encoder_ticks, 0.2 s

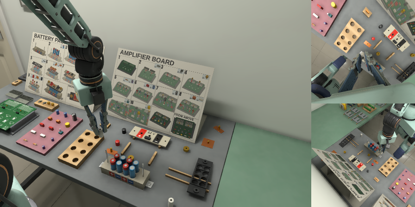R joints -35 20 -9 126 6 35 -54, 371 175 150, 1 1 -100, 97 -26 0, 15. Torso joints 395. Base. Camera 81 -350 675, 58 55 -59, 70 -72 2
1645,2272,1941,3477,2117,2441,1438,15,395,0,0,2048

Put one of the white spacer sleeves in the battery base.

1687,2244,1938,3531,2112,2420,1383,8,395,0,0,2048
